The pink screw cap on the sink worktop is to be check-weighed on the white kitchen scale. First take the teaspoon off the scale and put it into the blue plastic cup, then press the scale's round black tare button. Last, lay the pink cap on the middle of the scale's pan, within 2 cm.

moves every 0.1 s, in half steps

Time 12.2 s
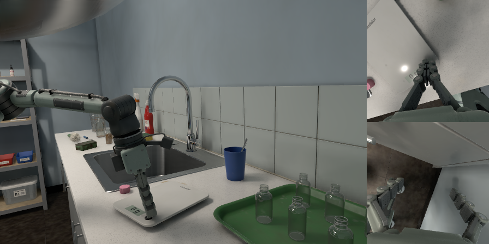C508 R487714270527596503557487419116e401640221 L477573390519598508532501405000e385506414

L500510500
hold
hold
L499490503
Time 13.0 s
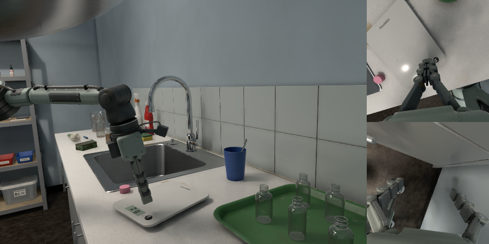C508 R487714270527596503557487419116e401640221 L472564399519598508532501405000e376509417

L454478581500500500540e445536528
L451490588500500500540
L450494586500500500539
L452500585
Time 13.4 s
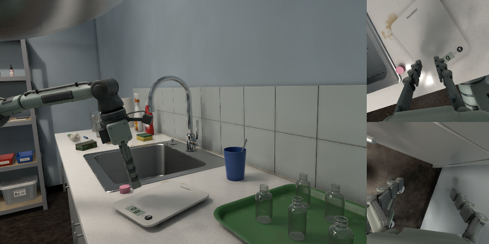C508 R487714270527596503557487419116e401641221 L462562415520598507532500405042e367516421

L454506586
L454512581501500502500
L459516572
L470516554500500500500
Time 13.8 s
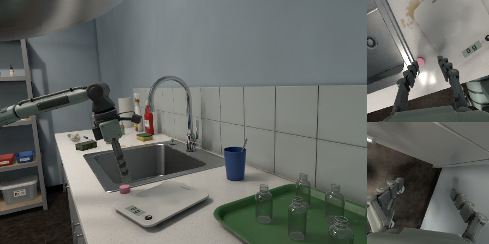C508 R487714270527596503557487419116e401641221 L452564433520598506532500405054e358524424

L481512535
L491506518
hold
hold
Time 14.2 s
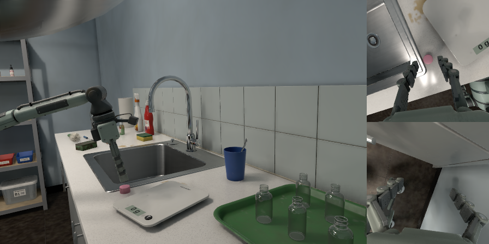C508 R487714270527596503557487419116e401641221 L450565438520598506532499405054e355527425

hold
L500516500e498512505
L499530503e497520508
L499536503
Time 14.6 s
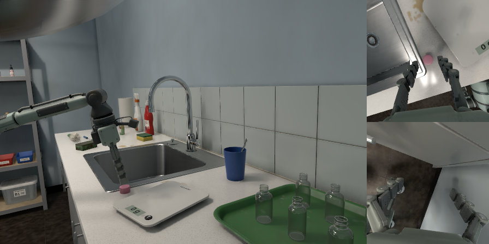C508 R487714270527596503557487419116e401641221 L450569438520598506532500405054e355529426

L499532503500500500472
L500528500
L500524500
L500512500
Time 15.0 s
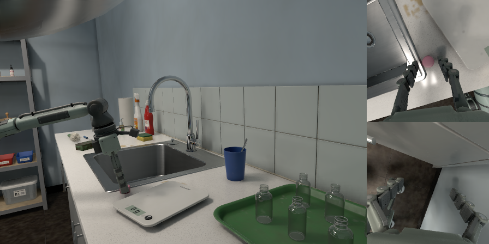C508 R487714270527596503557487419116e401641221 L450575438520598507532500405054e354532427

hold
hold
hold
L500500500
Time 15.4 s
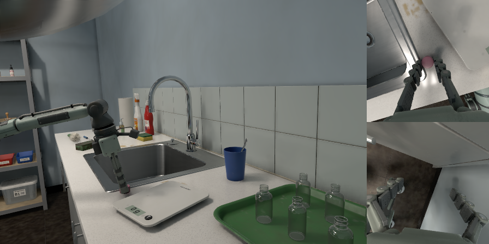C508 R487714270527596503557487419116e401641221 L450576438520598506532500405031e354532427

hold
L500500500500500500493
L500500500500500500504
hold
L500496500
L500480500
L504458498
L520438486
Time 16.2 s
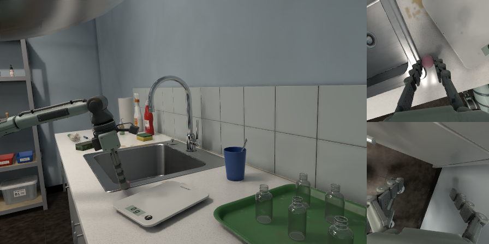C508 R487714270527596503557487419116e401641221 L450571438520598506532500405031e355530426

L541430474
L564452458
L582480448
L591496444e579462485
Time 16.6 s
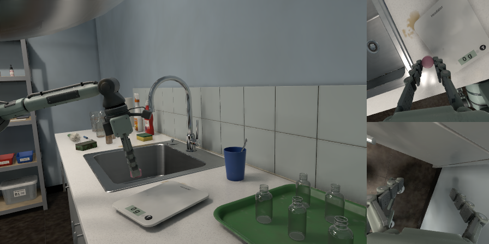C508 R487714270527596503557487419116e401641221 L463560430519598507532500405031e368517422

L590502442
L584516445
L574526451
L544538472
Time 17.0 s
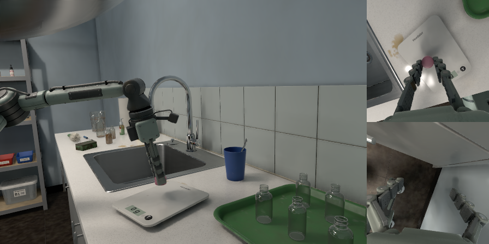C508 R487714270527596503557487419116e401640221 L482563418519598507532500405031e385511417

L515544490
L500536500
L498524501500500500519
L498512501
